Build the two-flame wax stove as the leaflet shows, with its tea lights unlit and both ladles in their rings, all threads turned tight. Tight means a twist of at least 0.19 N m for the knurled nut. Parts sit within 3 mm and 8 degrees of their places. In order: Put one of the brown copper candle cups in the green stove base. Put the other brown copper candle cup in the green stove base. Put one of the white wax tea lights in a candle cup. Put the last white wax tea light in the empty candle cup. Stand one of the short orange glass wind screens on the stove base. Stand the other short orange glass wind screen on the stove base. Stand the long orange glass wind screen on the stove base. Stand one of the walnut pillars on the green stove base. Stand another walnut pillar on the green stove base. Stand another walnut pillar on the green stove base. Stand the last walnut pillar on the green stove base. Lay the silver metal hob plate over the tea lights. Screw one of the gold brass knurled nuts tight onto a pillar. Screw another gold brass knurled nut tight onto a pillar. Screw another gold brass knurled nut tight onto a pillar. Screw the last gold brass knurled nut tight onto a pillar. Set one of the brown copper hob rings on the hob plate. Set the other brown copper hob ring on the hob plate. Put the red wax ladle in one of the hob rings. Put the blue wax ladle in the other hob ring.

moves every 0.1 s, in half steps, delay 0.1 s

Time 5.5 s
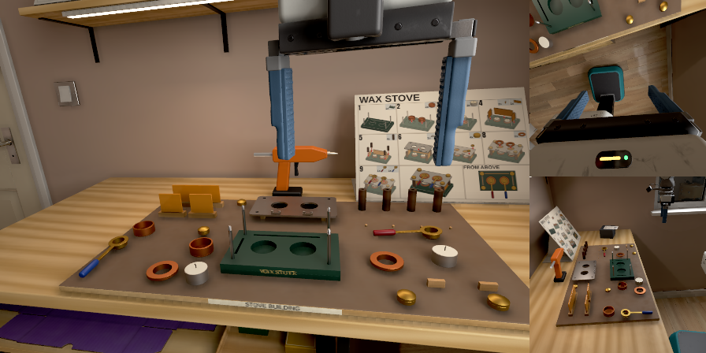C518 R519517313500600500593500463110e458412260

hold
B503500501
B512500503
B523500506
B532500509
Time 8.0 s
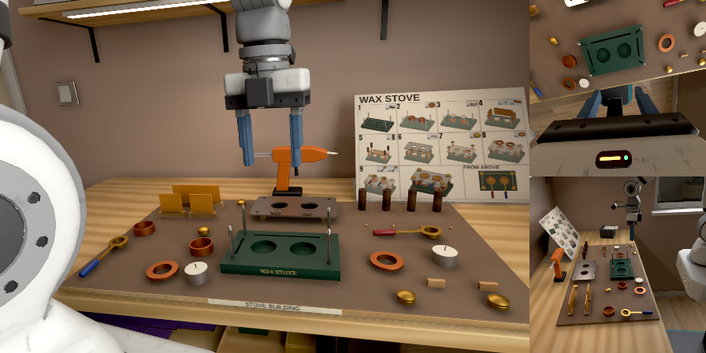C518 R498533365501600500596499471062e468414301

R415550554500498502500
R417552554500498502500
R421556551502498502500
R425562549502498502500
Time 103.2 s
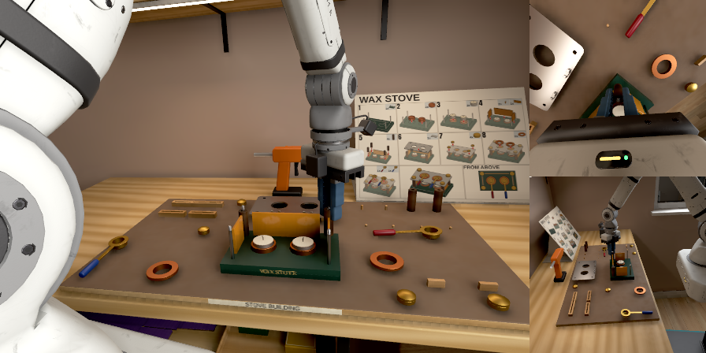C518 R528564385500600500556500417017e495433335

R500504500
hold
hold
hold
R500498498500500500510
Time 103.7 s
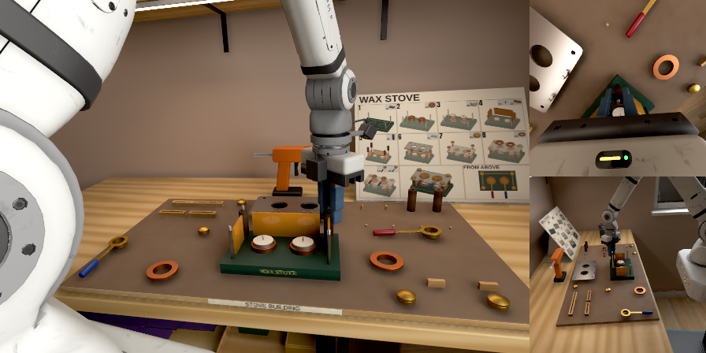C518 R528565385500600500556501417017e495434336

R500500498500500500508
R500500500
hold
R500488500
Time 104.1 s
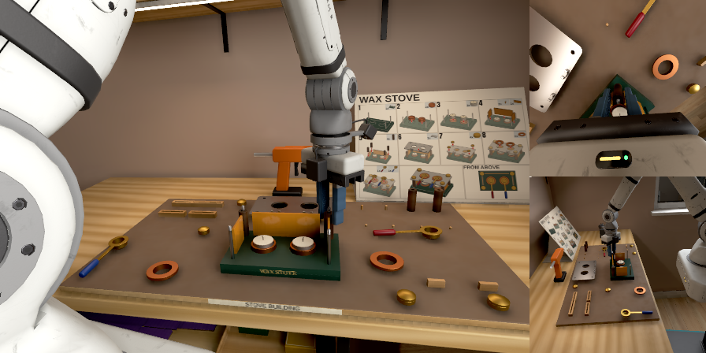C518 R528565385500600500556501417025e495434336

R500468500
R502442500500500500509
R506418504
R525422516500496500500
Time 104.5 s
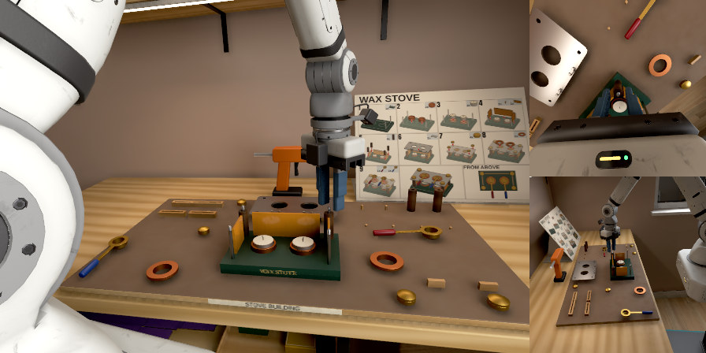C518 R528556385500600501556501417032e493431332

R554450534500490500500
R578478551498486500500
R588494558498484500500
R590498560500482500500
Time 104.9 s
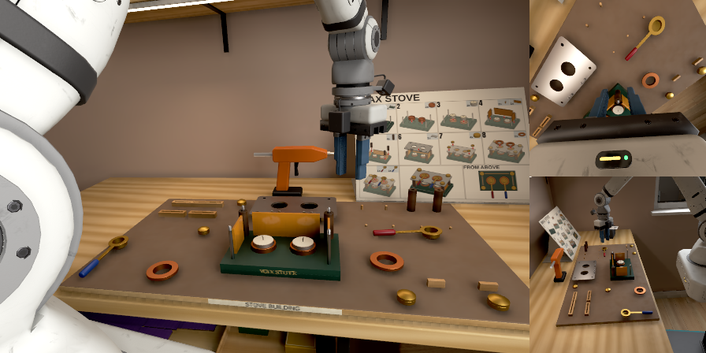C518 R541546394500600500563500422034e495431332

R590500558500482500500
R590502558500482500500
R590502560502484500500
R590500560502484498500
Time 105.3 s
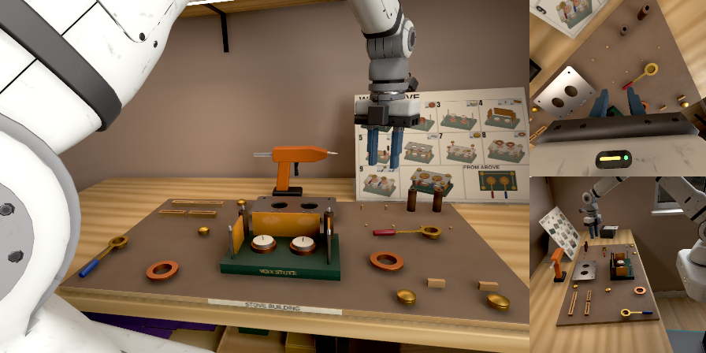C518 R561546407499600500573501431034e507445341

R592498560500484498500
R578518551500486498500
R555554536502488500500
R532568522
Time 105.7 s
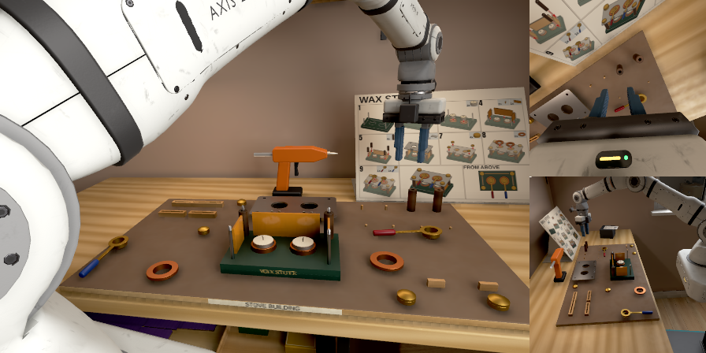C518 R579551419499600500581501441034e520470352

R515560509502498498500
R504540502
hold
hold
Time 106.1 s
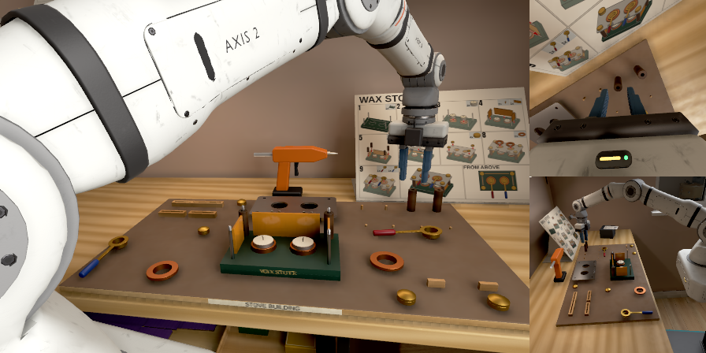C518 R581561421499600500581501442034e522477353

hold
R498500500
hold
hold
hold
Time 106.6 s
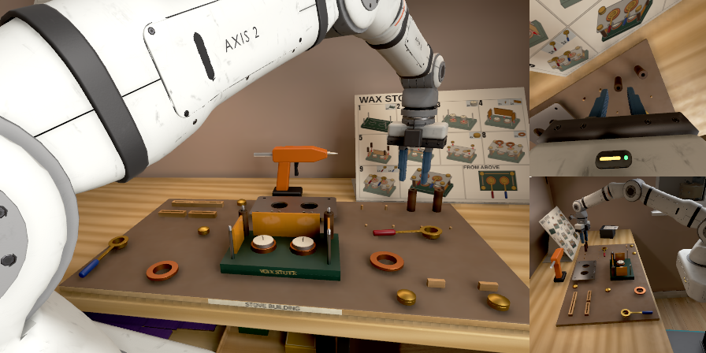C518 R581561421500600500581501442034e522476353

R500510500
R500524500
R500530500
R502530500
R500526500
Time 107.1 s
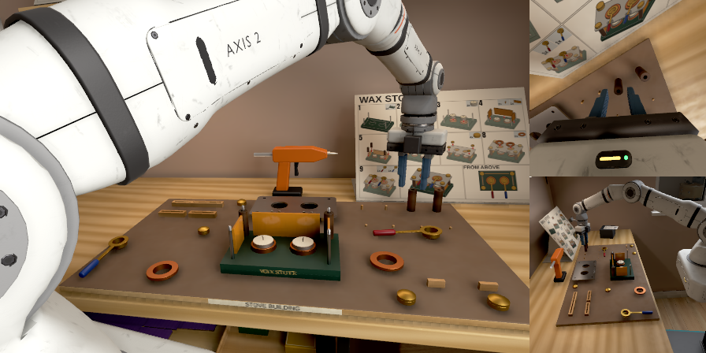C518 R581566421500600500581501442034e523479354

R500522498500500500466
R500514500
R500506500
hold
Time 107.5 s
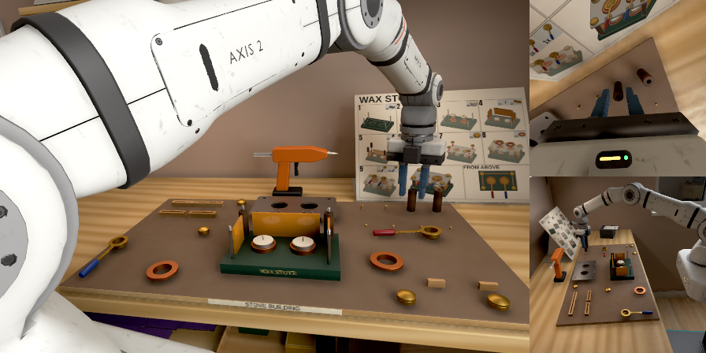C518 R581570421499600500581501442026e523481354

hold
hold
hold
hold
R500480500
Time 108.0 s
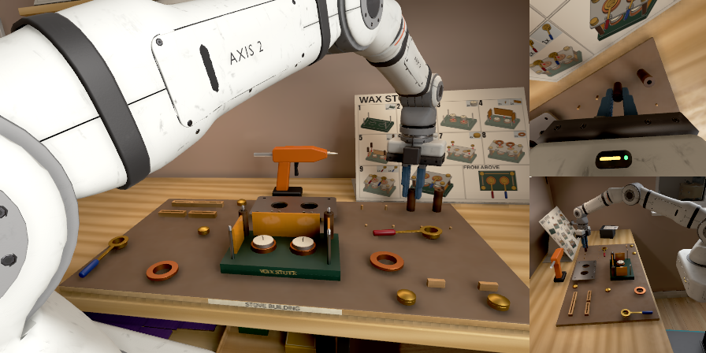C518 R581570421500600500581500442016e523481355

R498458498
R491434491500498500500
R481420481500496500500
R466420464500492500500
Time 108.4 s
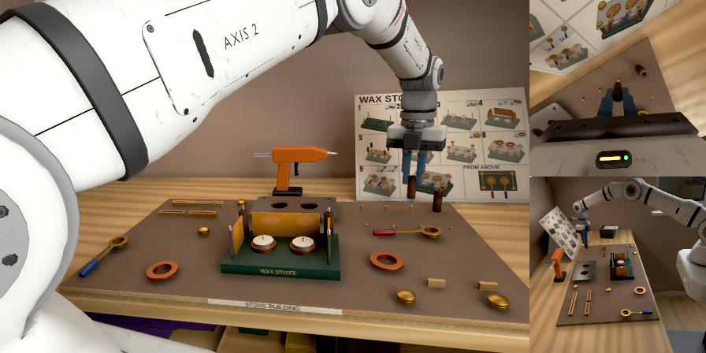C518 R580560420500600500582500442016e522475353

R451432449498490502500
R438450438498488502500
R431464434500484500500
R429476431500484500500
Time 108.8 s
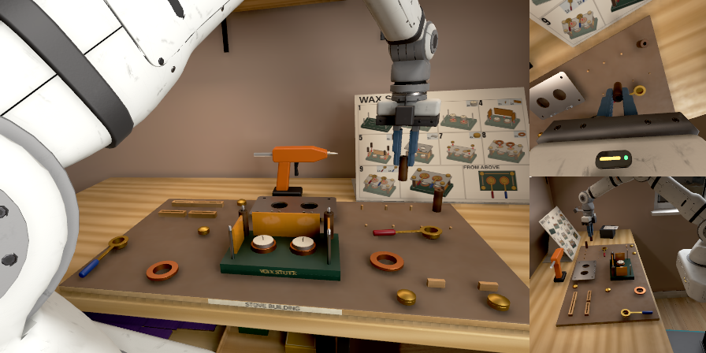C518 R567546406500600501587500451016e511449342

R427484429498484500500
R427492427498484502500
R427496427498484502500
R427500427500486500500
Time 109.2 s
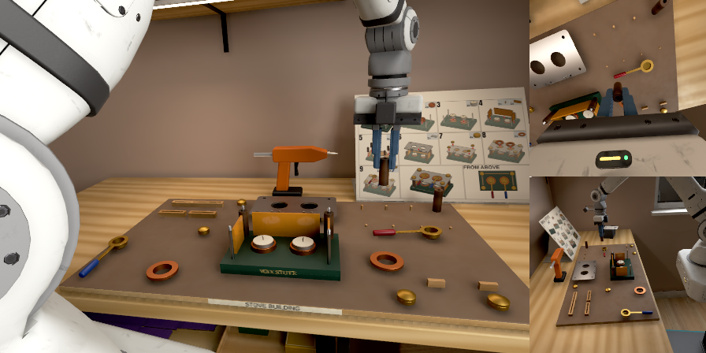C518 R551544390500600500592500462016e501434331

R427502429500486500500
R425502429498484502500
R427502429498484502500
R429506431500484500500
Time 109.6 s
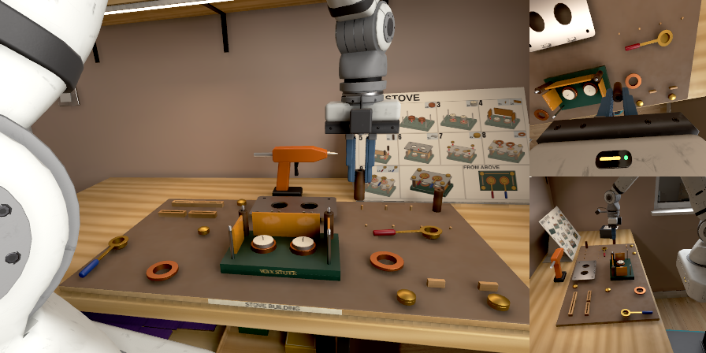C518 R535544375500600500596500473016e491424320

R433508434500486500500
R449512449498490502500
R466514466498492502500
R485510485
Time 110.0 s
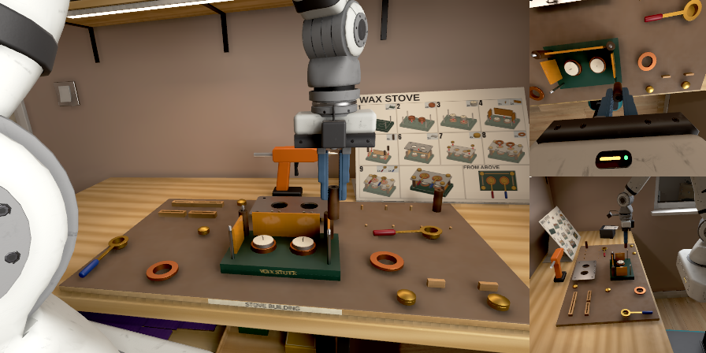C518 R524546364499600500598501480016e485420314

hold
R500500500
R500500500
hold
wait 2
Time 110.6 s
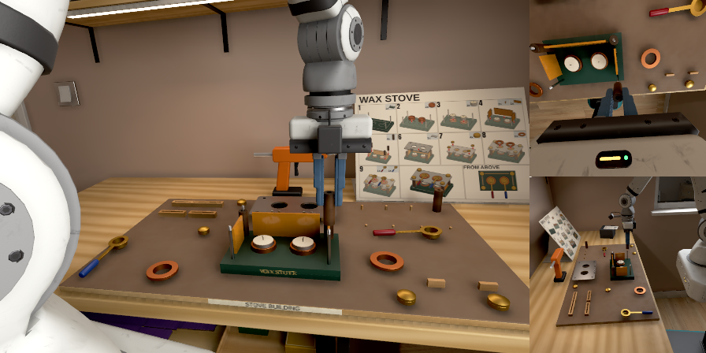C518 R523547362499600500598501481016e484419314

R500506500502500500500
R500514500
R500516500
R500514500
R498520500
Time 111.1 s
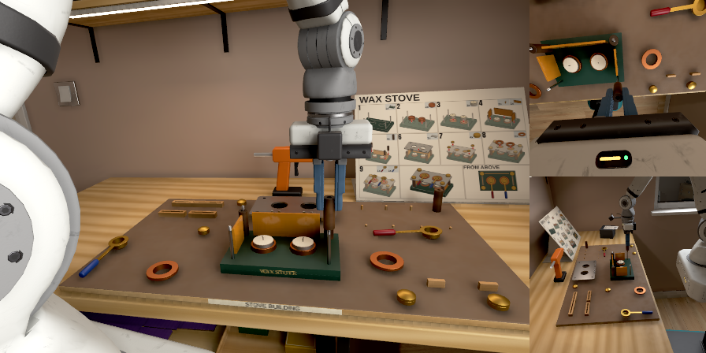C518 R523549363499600501598501481016e485420315

R498532500
R500544500
R500552500
R500548500
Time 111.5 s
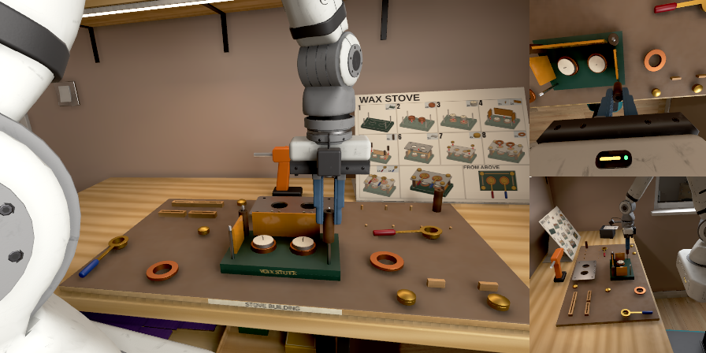C518 R523558363499600501598501481016e490424321

R500540500
R500526500
R500512500
hold
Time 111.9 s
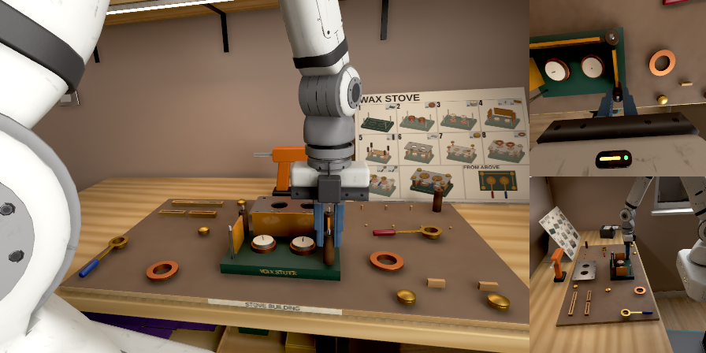C518 R523565363499600501598501481016e493427325

hold
hold
R500500500502500500510
R500500500502500500509
hold
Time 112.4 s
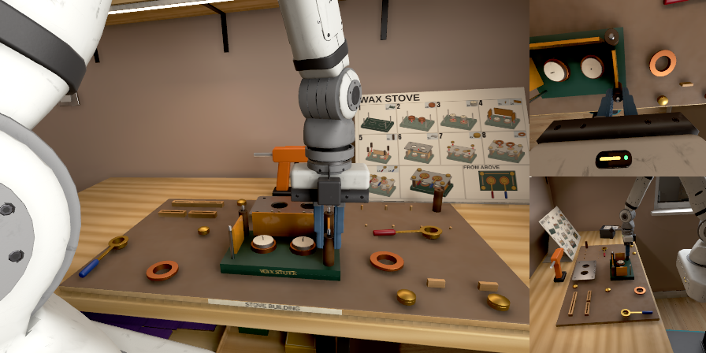C518 R523565363499600501598501481016e493427324

hold
hold
hold
R498490500
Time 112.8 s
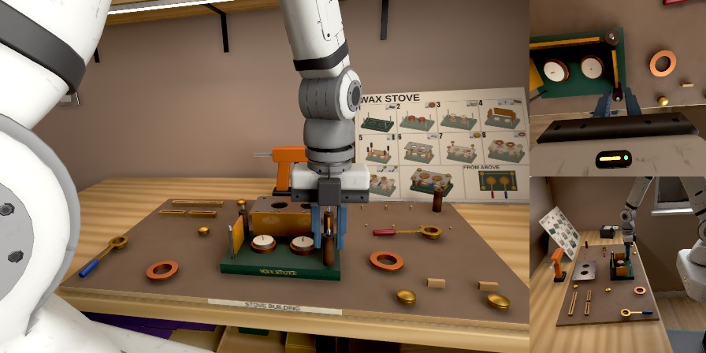C518 R523565363499600501598501481025e493427324

R498470500
R500444500
R504420502
R517414511498500500509
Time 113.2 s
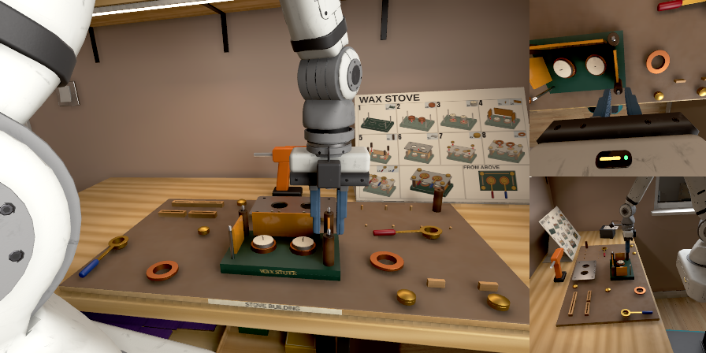C518 R523554363499600502598501481025e488422317

R538426528
R559452544
R574480555
R582496563
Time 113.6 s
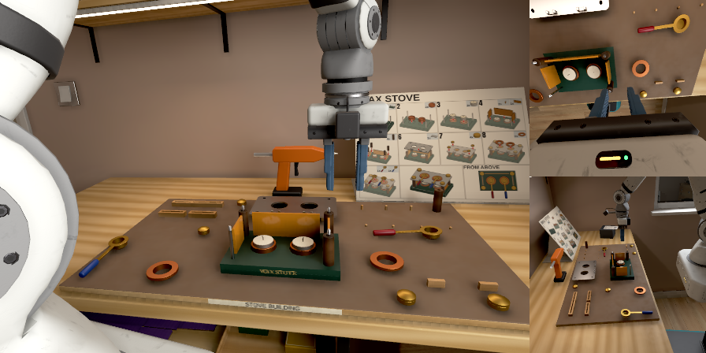C518 R532543370499600501598501481034e487421316

R584500565
R584500563
R584500563
R582500565
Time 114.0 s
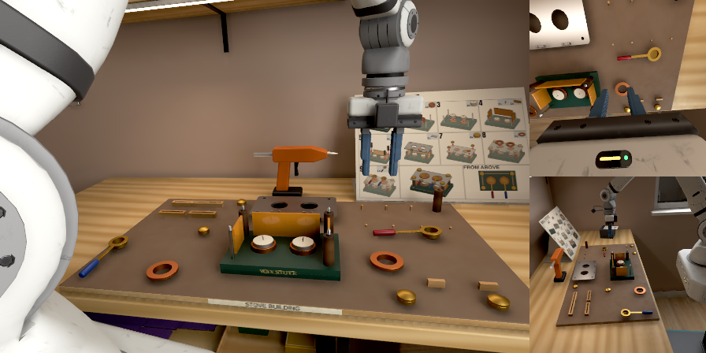C518 R551543384499600500598501482034e499430326

R582500565500500498500
R584500563
R584500563
R584500563
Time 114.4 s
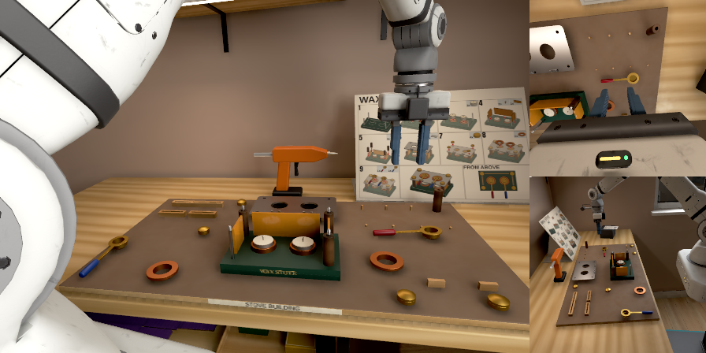C518 R569543398499600500598501482034e510443336

R582500565
R576502561
R566506552
R559510544
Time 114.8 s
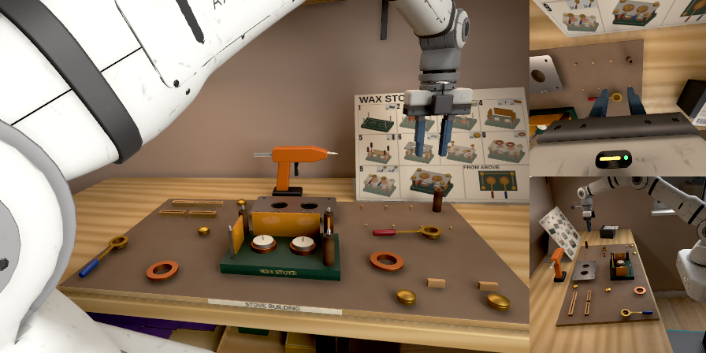C518 R586543412499600500598501482034e521463345

R546534533
R530570522
R515578511
R506562506
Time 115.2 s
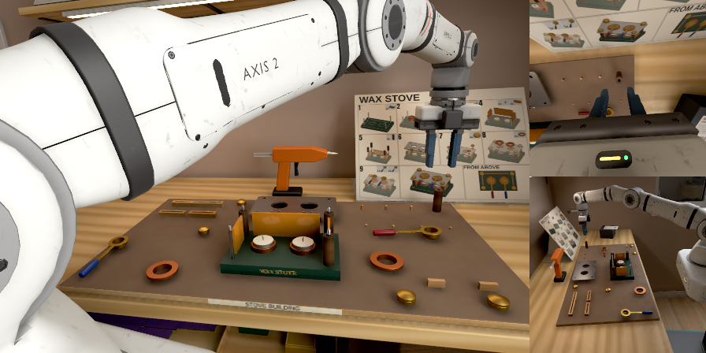C518 R594556418499600500598501482034e529490352

R502534502
R500514500
hold
R500498500
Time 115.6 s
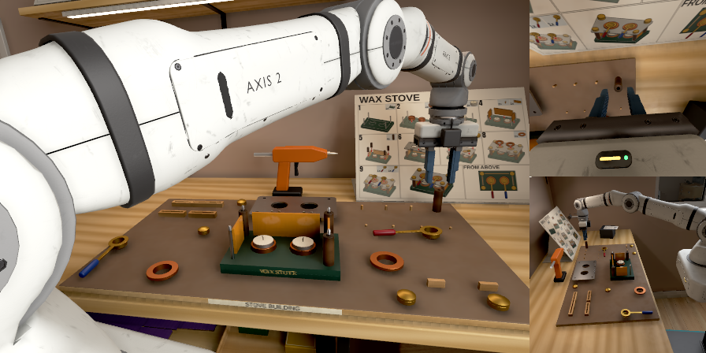C518 R595561418499600500598501482034e530492352

hold
hold
R500510500
R502522500
R502528500
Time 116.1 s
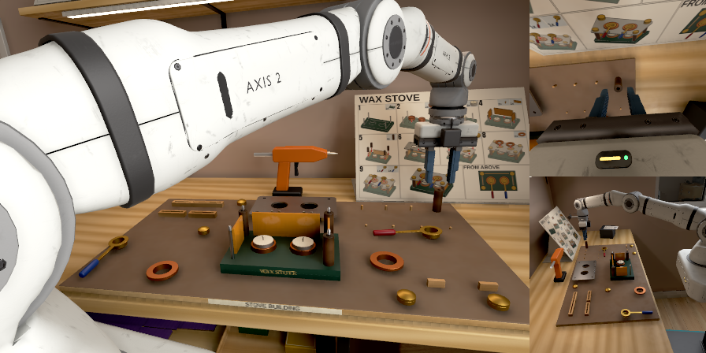C518 R595562418500600501598501482034e530492353

R502528500
R500526500
R500522500500500500466
R500514500
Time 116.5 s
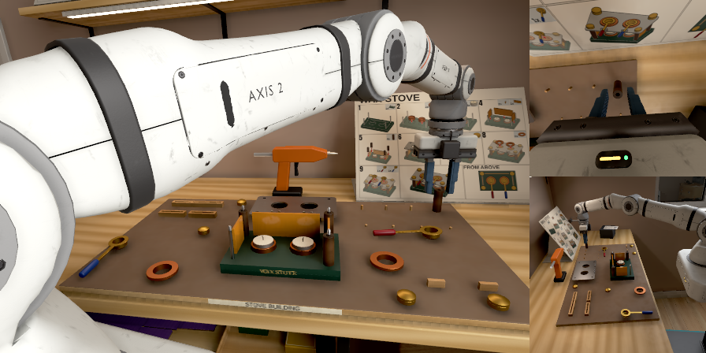C518 R595569418499600500598501482034e530497353

hold
hold
hold
hold
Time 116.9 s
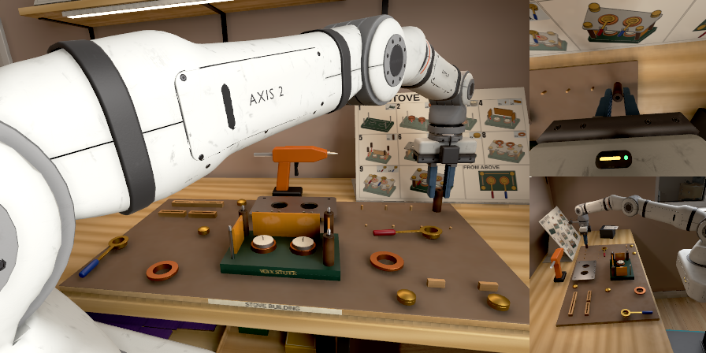C518 R595570418499600500598501482018e530497353

hold
hold
R500480500
R498458498
R484434493
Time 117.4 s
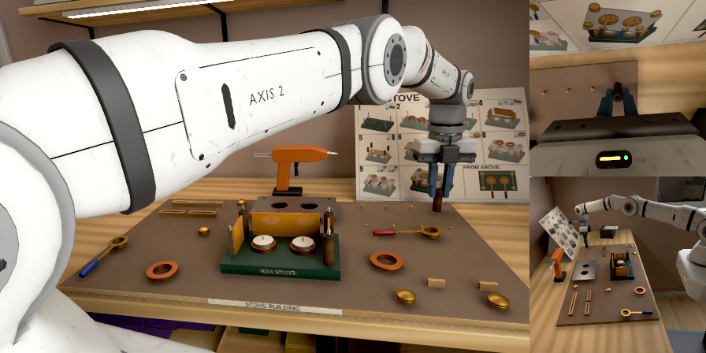C518 R595568418499600500598501482017e530496353

R467422486
R444424476
R424440467
R411454462
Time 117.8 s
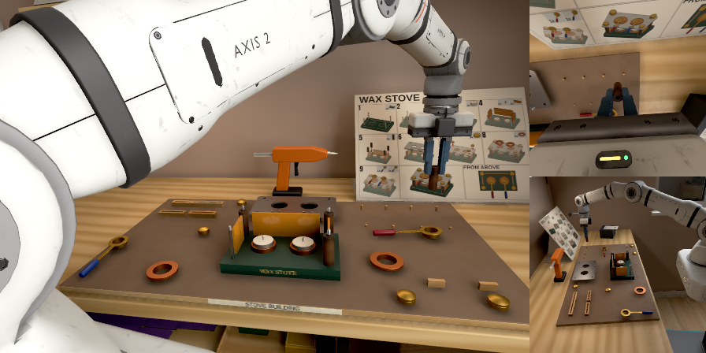C518 R586552414500600501598500482016e522467348

R405466460
R405478458
R403484458
R403488458
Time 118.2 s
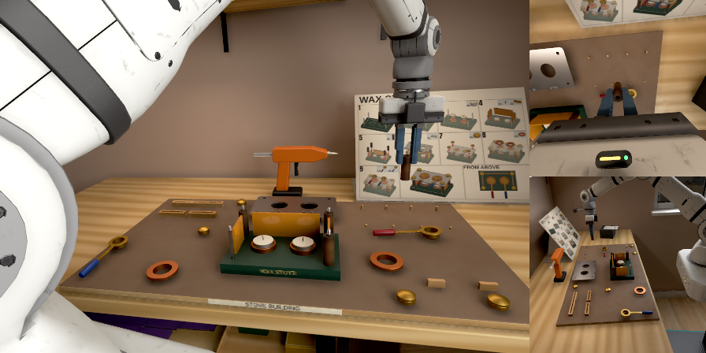C518 R566545406500600501598500482016e509445340

R401492458
R403496458
R403496460
R403498460
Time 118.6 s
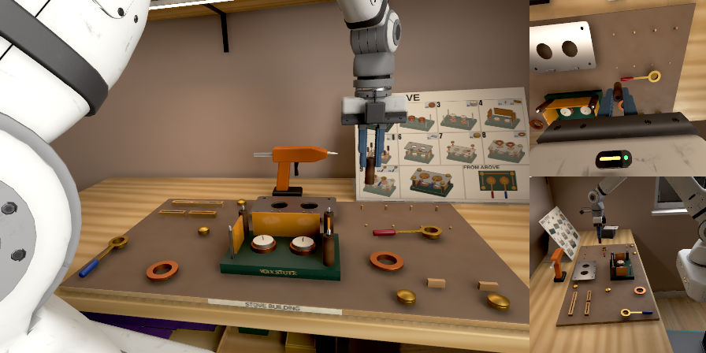C518 R547544398500600501598500482016e499435335

R401500458
R403500458
R403500458
R403500460
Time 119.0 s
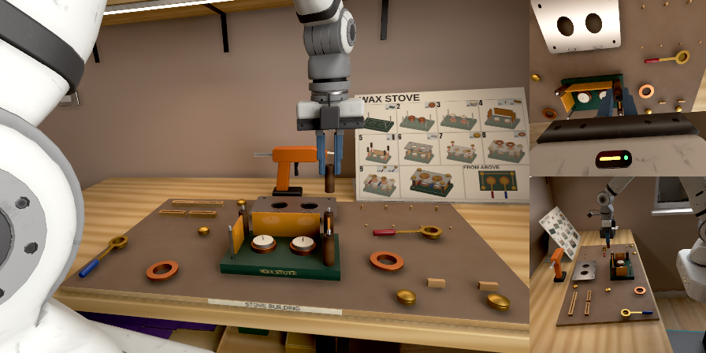C518 R526543389500600500598500482016e487426327

R403502460
R403502458
R403504458
R403506460
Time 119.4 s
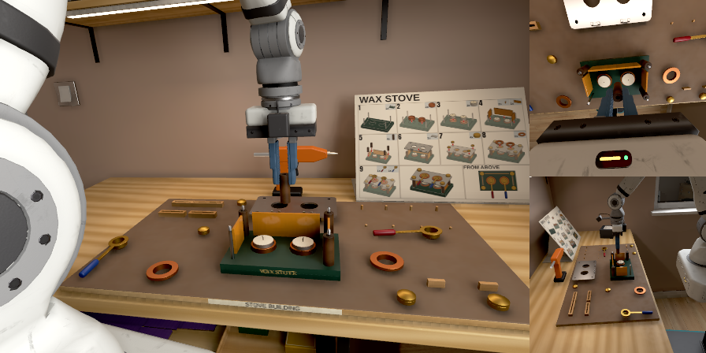C518 R504544379500600500598500481016e477420319

R409508462
R430510471
R455512481
R477508491
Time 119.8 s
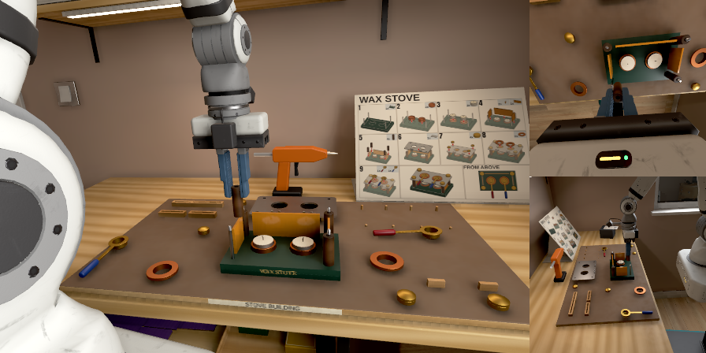C518 R484546371500600500598500481016e468416313

hold
hold
R500500500
hold
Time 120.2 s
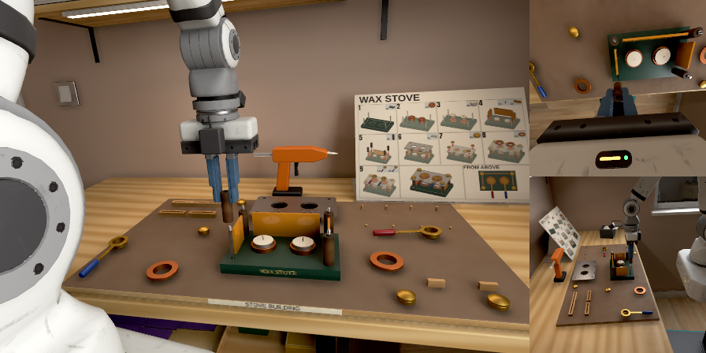C518 R483547370500600500598500481016e468416313

hold
hold
R502506500
R502512500
R500514500
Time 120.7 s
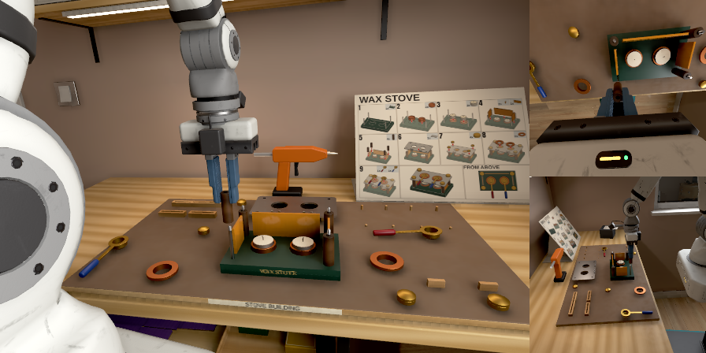C518 R483548370500600500598500481016e468417314

R500514500
R500522500
R500532500
R498544502502500500500
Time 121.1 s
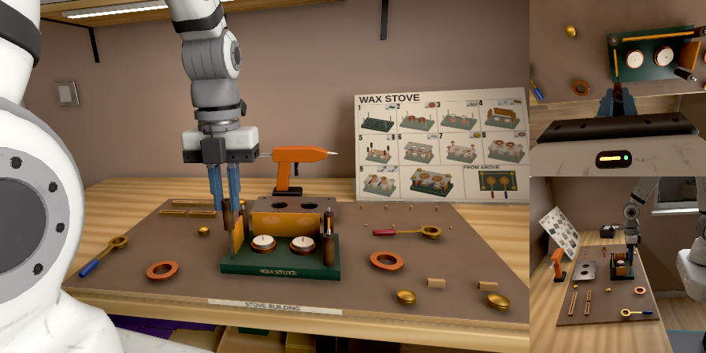C518 R483551370500600500598500481016e469418316

R498550500
R500548500
R500540500
R500526500
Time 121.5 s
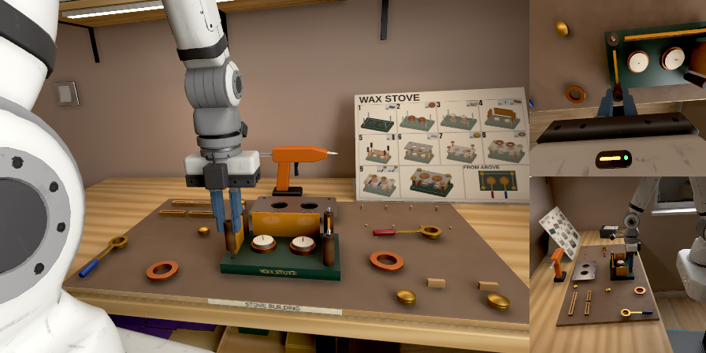C518 R483561370500600501598500482016e471422325

R500512500
hold
R500502500
hold
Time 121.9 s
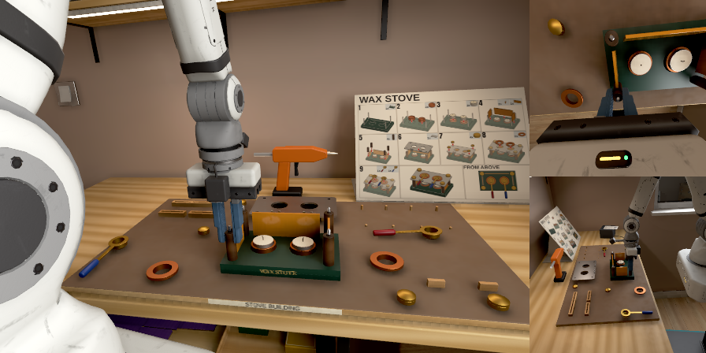C518 R483565370500600501598500481016e472423329

hold
R500502500500500500510
R500502500500500500509
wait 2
R500488498
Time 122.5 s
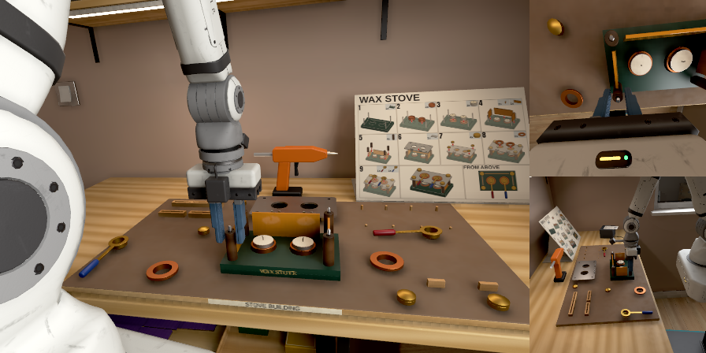C518 R483565370500600501598500481025e472423329

R500470498
R500448502
R502424506
R511422521500500500527
